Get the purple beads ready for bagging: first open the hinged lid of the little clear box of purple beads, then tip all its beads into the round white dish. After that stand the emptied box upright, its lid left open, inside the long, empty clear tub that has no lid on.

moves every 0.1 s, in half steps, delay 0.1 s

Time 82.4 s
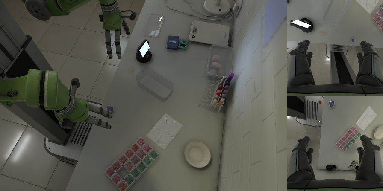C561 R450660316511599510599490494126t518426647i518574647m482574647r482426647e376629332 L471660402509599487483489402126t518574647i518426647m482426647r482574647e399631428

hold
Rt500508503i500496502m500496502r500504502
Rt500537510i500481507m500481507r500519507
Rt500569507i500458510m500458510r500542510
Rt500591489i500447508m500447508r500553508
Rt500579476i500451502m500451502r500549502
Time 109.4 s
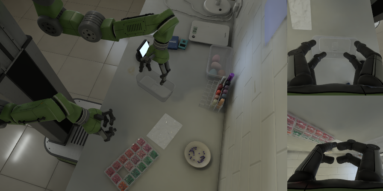C561 R464703324557582499500500600000t500499647i518511608m482511608r482489608e356677332 L507693386483596478421500562099t518557647i518443647m482467646r482533646e444651417

hold
hold
hold
hold
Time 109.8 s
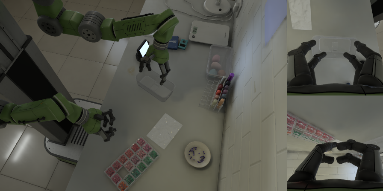C561 R464703324557582499500500600000t500499647i518511608m482511608r482489608e356677332 L507693385483596478421500562099t518557647i518443647m482467646r482533646e444651417

hold
hold
hold
hold
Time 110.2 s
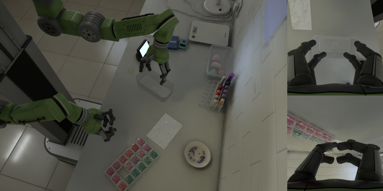C561 R464703324557582499500500600000t500499647i518511608m482511608r482489608e356677332 L507693386483596478421500562099t518557647i518443647m482467646r482533646e444651417

done
